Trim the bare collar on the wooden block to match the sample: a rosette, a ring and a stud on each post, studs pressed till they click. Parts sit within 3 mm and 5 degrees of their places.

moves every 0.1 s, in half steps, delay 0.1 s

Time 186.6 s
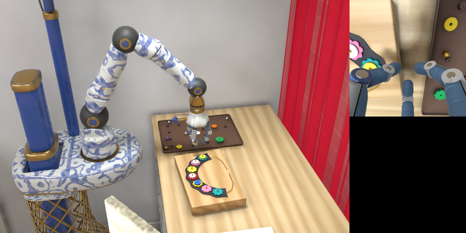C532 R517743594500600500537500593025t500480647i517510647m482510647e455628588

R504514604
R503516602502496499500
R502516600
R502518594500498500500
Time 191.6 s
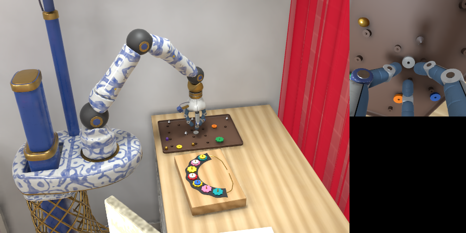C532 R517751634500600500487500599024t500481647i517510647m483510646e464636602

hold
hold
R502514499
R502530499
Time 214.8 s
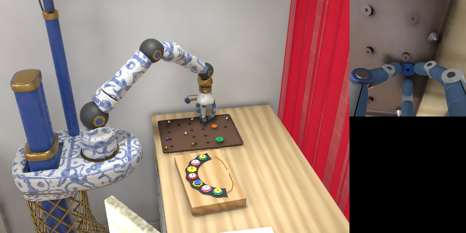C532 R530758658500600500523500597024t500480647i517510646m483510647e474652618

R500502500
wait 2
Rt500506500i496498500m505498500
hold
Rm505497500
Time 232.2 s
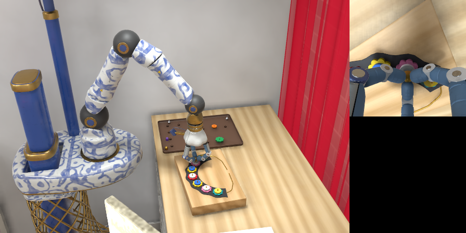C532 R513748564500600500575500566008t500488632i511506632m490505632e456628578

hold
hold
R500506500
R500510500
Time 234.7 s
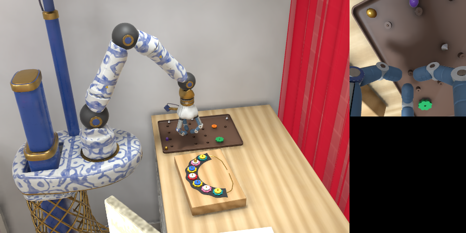C532 R507749619500600499570500571019t500482632i515509632m485508632e454629598

R493524565501496502500e514518540
R493520547
R497512526
hold
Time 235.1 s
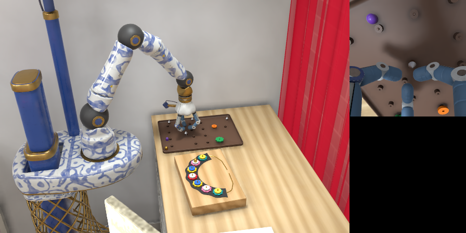C532 R505754632499600499568501573019t500482632i515509632m485508632e457632605

hold
hold
R498514501
R498528501
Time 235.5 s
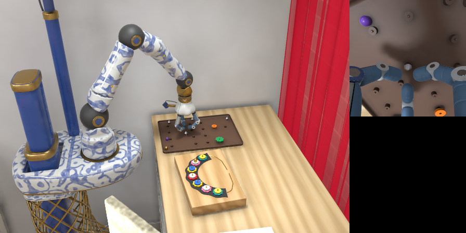C532 R506754632500600500568500573019t500482632i515509632m485508632e457633605

R501530502
R500524500
R500516500
R500508500
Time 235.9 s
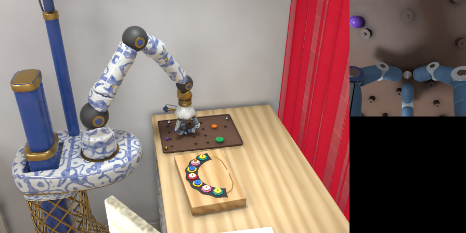C532 R505760632499600500568501573019t500482632i515509632m485508632e460635607

hold
R500500500
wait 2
Rt500505500i496498500m504498500
hold
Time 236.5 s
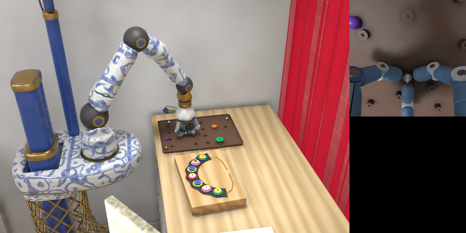C532 R505761632500600500568500573019t500482632i515509632m485508632e461635607

Rt500505500m504498500
Rt500504500i496498500m504498500
Rt500504500i496498500m504498500
Rt500504500i496498500m504498500
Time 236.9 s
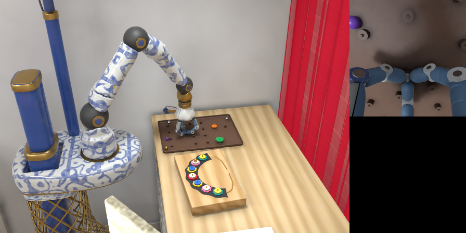C532 R505761632500600500568500573008t500489633i511506633m490506633e461635607

Rt500500499i499499498m502499498
Rt500502497i496497496m505497496
Rt500504496i493496494m507496494
hold
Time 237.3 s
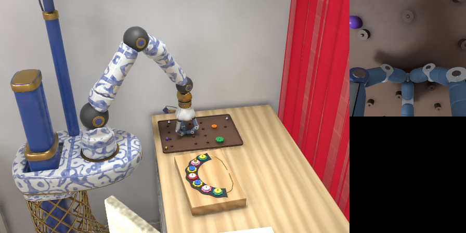C532 R506761632500600500568500573008t500488632i511506632m490506633e461635607

R500496500t500505497
R500488500
R502478495
R502472486
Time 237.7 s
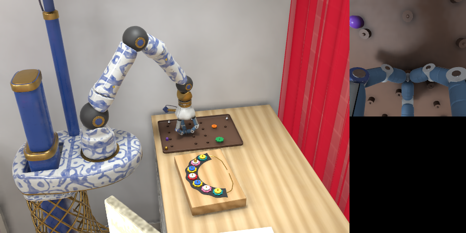C532 R506759632500600500568500573008t500488632i511506632m490506633e459634606

R507470468
R513468448
R518468430
R520468416
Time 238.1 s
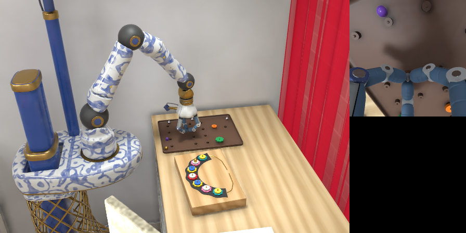C532 R508752621500600500568500573008t500488632i511506632m490506633e456630599

R522470406
R525472402499500498500
R524476400
R524480400
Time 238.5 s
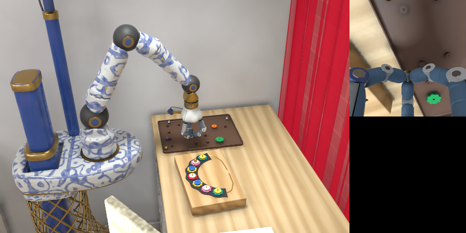C532 R513746600500600501568499573008t500488632i511506632m490506633e453627590

R524484400
R524486400
R524488400
R526490400
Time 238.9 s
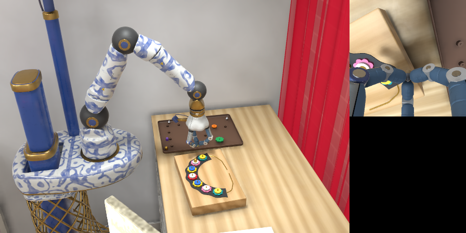C532 R517743581500600501568499573008t500488632i511506632m490506633e454627584

R526492400
R524492400
R524494400
R525496398
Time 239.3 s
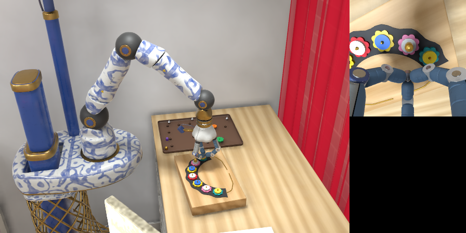C532 R523741556500600501568500573008t500488632i511506632m490506633e459631574

R525498398
R524498400
R522498406
R519498414
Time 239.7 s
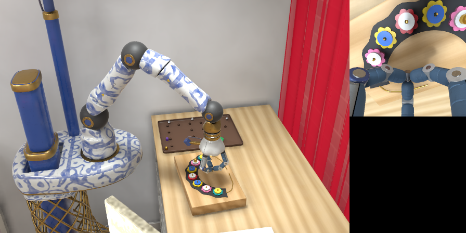C532 R527740537499600501568500573008t500488632i511506632m490506633e463635567

R517500428
R513500443
R509500463
R504500485
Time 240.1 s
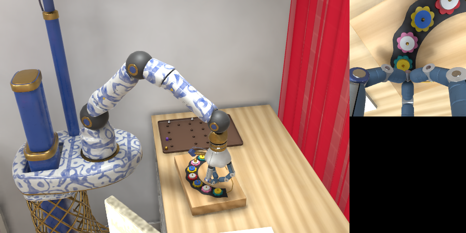C532 R530740521500600501568500573008t500488632i511506632m490506633e468641558

hold
hold
R500514500
R499528498
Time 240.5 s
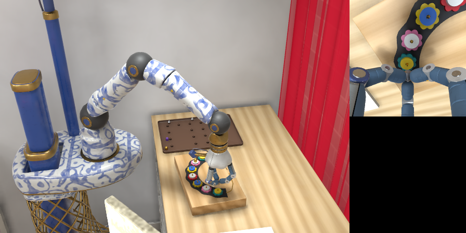C532 R531741521500600500568500573008t500488632i511506632m490506633e468641558

R500528500
R500520500
R502514499
R502510499
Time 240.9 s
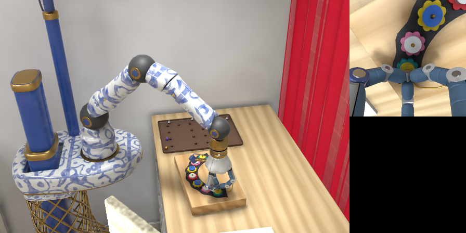C532 R531747521500600500568500573008t500488632i511506632m490506633e470643557

hold
R500504500m507495494
hold
hold
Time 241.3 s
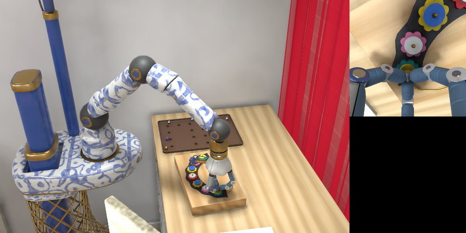C532 R531748521500600500568500573008t500488632i511506632m490506633e470644557

hold
R500504500
R500510500
R500514500
R500520500
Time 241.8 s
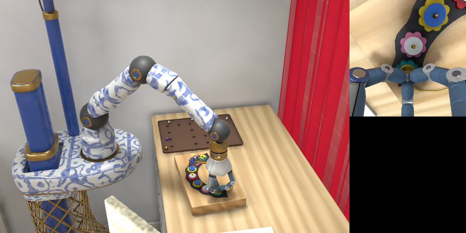C532 R531748521500600500568500573008t500488632i511506632m490506632e470644557

R500520500
hold
hold
R500506500t500503499i496498498m504498498
R500496500t500500501i499500500m501500500
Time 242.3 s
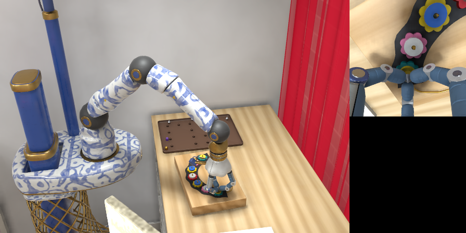C532 R531749521500600500568500573008t500488632i511506631m490506631e471644557

R500484500t500499500i501500500m499500500
R502470504t500498500i502501500m498501500
R503466521t500497498i503501500m497501500
R506464541500502500500t500499497i503502500m497502500
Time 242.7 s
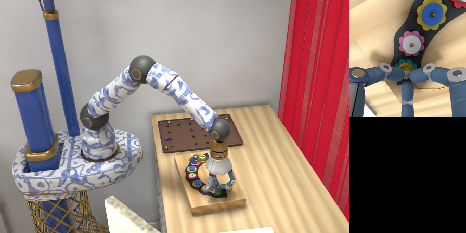C532 R531747521500600500568500573011t500485635i512506632m489506631e470643557

R511482570m497502500
R515494590501502502500t500498501i502501501m498502501
R516498601500504500500i501501501
R517500602500504500500m499501501
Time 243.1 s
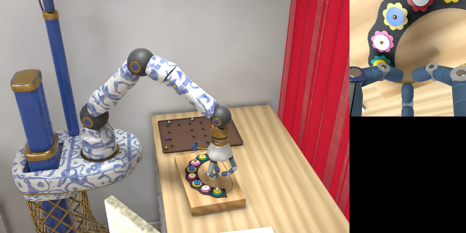C532 R533742535500600500569500572017t500484632i514508632m486508632e468639564

R517502602
R517504602503504501500
R516504601
R516504601500504500500e509502549
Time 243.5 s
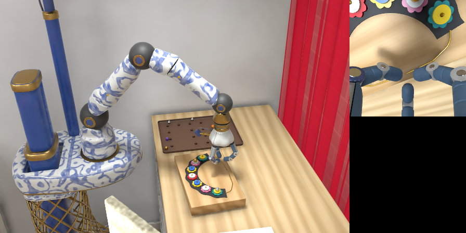C532 R538742560500600500572500569018t500483633i515508632m485509632e470638576

R517506602e510504550
R517506602500502500500e510508546
R516506601502504499500
R516506601502504499500
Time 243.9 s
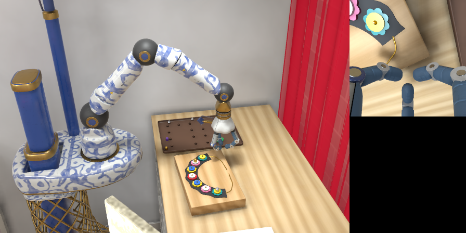C532 R542743583500600500573500568018t500483633i515508632m485509633e472640587

R516508601500504500500
R516508601500504500500
R516510601
R516510601502502499500
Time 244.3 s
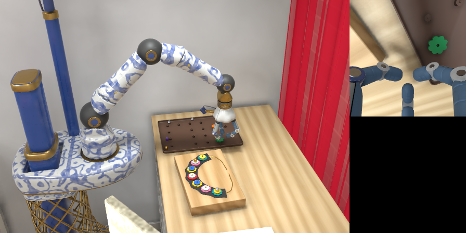C532 R546745602500600499575501566018t500483633i515508632m485509633e475643594

R516510601502504499500
R516510601502504499500
R516512601502504499500
R516514601
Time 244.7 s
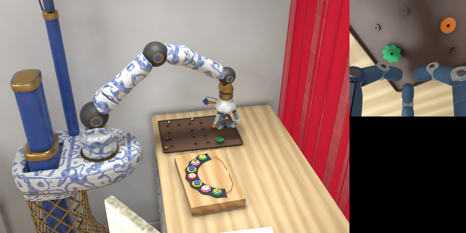C532 R550747624500600500577501564018t500483633i515508632m485509633e479650605

R515516599502504499500
R516516596
R515516590500502500500
R514516577499502498500
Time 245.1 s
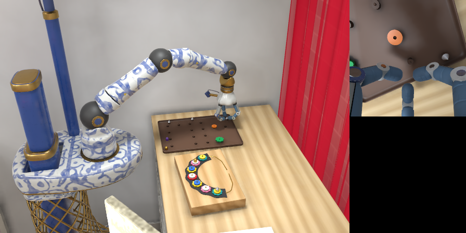C532 R554751646499600500579501562018t500483633i515508632m485509633e483662616

R511514561501502497500
R508510547502502499500
R506504526502502499500
R502502508
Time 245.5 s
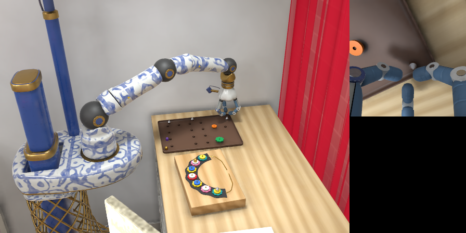C532 R556753661500600499580501560018t500483633i515508632m485509633e486677623

hold
hold
R502508499t500503500i498499500m502499500
R504514498t500505500i496498500m504497500
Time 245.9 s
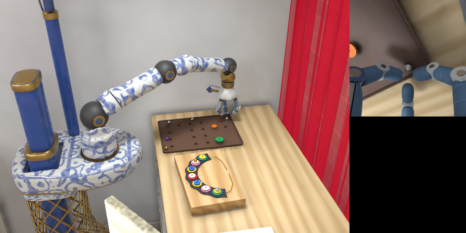C532 R557754662500600500580500560018t500483633i515508632m485509633e486677624

R504516498t500505500
R502514499t500504500i496498500m504497500
R500518500t500502498i497498498m503499498
R500520500t500501500i498499500m502499500
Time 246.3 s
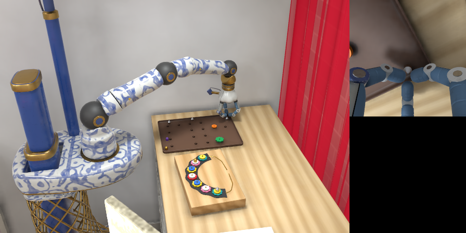C532 R557758661500600500580500560008t500489633i511506633m489506633e487680624

R500514500t500501499i498499499m502499499
R499506498t500503499i496498498m504498498
R493502494t500500501i500500501m500500501
R486500489t500499501
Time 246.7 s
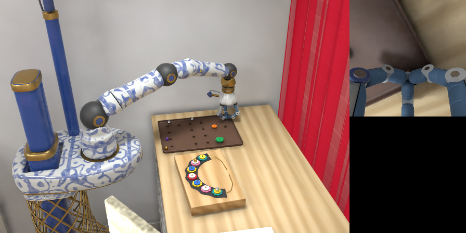C532 R557760661500600500580500560003t500490631i508505631m492505631e486679624

R479500483
R476500482i501500501
R479498483
R483498486
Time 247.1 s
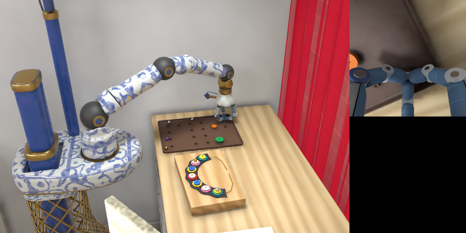C532 R553760658501600500580500560006t500489633i509505633m491505633e484670622

R490496492
R497494497
hold
R500498500
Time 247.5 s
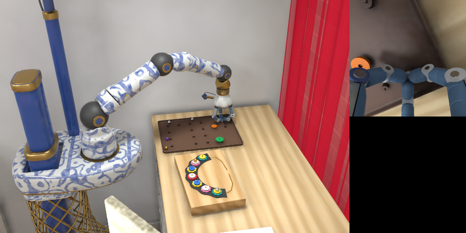C532 R551760656500600500580500560006t500489633i510505633m491505633e483668622

hold
hold
Rt500495500i505503500m495503500
Rt500493500i506504500m494504500
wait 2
